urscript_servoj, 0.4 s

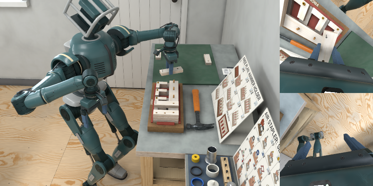R joints 105 78 -82 121 -75 108 -134, 344 -338 1043, 0 0 -100, 0 -100 0, 110. L joints 93 52 -72 115 100 -109 -65, 393 214 1032, 0 2 -100, -77 64 1, 37. Torso joints 355. Base. Camera 1142 -1074 1899, -49 66 -56, 81 58 -3
servoj([1.8393, 1.3580, -1.4381, 2.1100, -1.3104, 1.8780, -2.3450]) # right
rq_move(0) # right
servoj([1.6155, 0.9038, -1.2500, 2.0100, 1.7473, -1.8951, -1.1283]) # left
rq_move(170) # left
set_torso([0.355])
set_base([0.000, 0.000, 0.0000])

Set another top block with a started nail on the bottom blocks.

servoj([1.8452, 1.3556, -1.4342, 2.1057, -1.3041, 1.8849, -2.3447]) # right
servoj([1.6862, 0.5997, -1.3961, 1.8098, 1.7189, -1.7887, -1.3285]) # left
rq_move(190) # left
set_torso([0.352])
